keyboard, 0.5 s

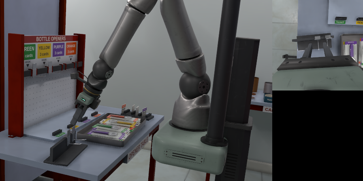R -199 368 1206, -42 90 9, 21 0 98, 38. Base. Camera 1279, 1 19 98, 100 -7 0

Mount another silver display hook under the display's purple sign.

> a17 f37 w4
